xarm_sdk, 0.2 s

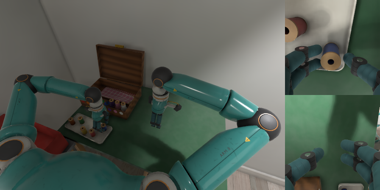R 394 -180 962, 0 0 -100, -99 14 0, 24, tips 0 -21 146, 12 20 146, -12 20 147. L 400 123 820, 0 1 -100, 99 -14 0, 31, tips 0 25 145, 12 -23 146, -12 -24 146. Base. Camera 1 -219 1479, 71 20 -68, 24 -97 -3
right.set_servo_cartesian([394.3, -180.0, 962.3, -180.0, -0.1, -98.2])
right.set_gripper_position(164)
right.move_thumb(0.0, -21.4, 145.6)
right.move_index(11.5, 20.1, 146.5)
right.move_middle(-11.5, 19.9, 146.5)
left.set_servo_cartesian([400.0, 122.6, 819.6, 179.8, -0.6, 81.7])
left.set_gripper_position(212)
left.move_thumb(0.0, 24.9, 145.2)
left.move_index(11.5, -23.4, 146.4)
left.move_middle(-11.5, -23.9, 146.0)
base.move(0.0, 0.0, 0.0)

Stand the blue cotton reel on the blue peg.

right.set_gripper_position(161)
right.move_thumb(0.0, -21.2, 145.5)
right.move_index(11.5, 20.1, 146.7)
right.move_middle(-11.5, 20.0, 146.7)
left.set_servo_cartesian([400.1, 122.7, 819.7, 179.8, -0.6, 81.7])
left.set_gripper_position(164)
left.move_thumb(0.0, 20.8, 145.2)
left.move_index(11.5, -19.8, 146.4)
left.move_middle(-11.5, -21.1, 146.0)
base.move(0.1, 0.0, 0.0)
